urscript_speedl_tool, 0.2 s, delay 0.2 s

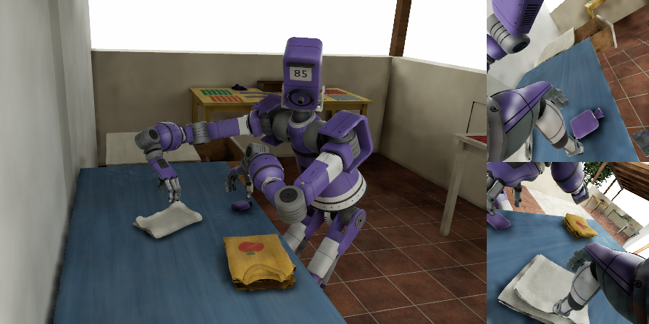R -248 653 1494, 0 100 1, 72 0 -69, 74, tips 15 2 124, 21 91 125, 4 92 125, -13 92 122. L 20 678 1606, 0 100 0, 62 0 -78, 80, tips 15 1 124, 21 -95 126, 4 -94 125, -12 -95 122. Base. Camera 1560, 1 32 95, 100 -5 0

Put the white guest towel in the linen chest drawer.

speedl(in_tool([-0.016, 0.029, 0.069, 0.00, 0.01, -0.02]), a=5) # right
rq_move(59) # right
set_thumb([0.000, 0.000, 0.000]) # right
set_index([0.000, 0.000, 0.000]) # right
set_middle([0.000, 0.000, 0.000]) # right
set_ring([0.000, 0.000, 0.000]) # right
speedl(in_tool([0.019, -0.013, 0.074, 0.00, 0.00, 0.00]), a=5) # left
rq_move(43) # left
set_thumb([0.000, 0.000, 0.000]) # left
set_index([0.000, 0.000, 0.000]) # left
set_middle([0.000, 0.000, 0.000]) # left
set_ring([0.000, 0.000, 0.000]) # left
set_base([0.000, 0.000, 0.00])
